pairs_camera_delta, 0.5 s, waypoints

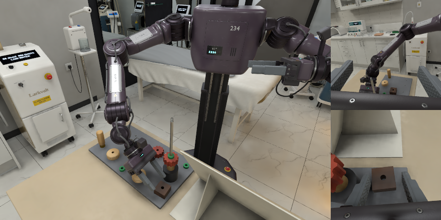R -30 251 683, 61 79 1, -57 45 -69, 53. L 248 -121 539, -95 -11 29, 30 -33 89, 110. Base. Camera 1448, 1 -84 -54

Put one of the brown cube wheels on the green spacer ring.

R: position x=+11 y=+10 z=+4 rotation rx=+0.1 ry=-1.7 rz=-1.1 | L: position x=+0 y=-1 z=+0 rotation rx=-0.1 ry=+0.0 rz=+0.0 | base forward=+0 left=+0 turn_left=+0.0
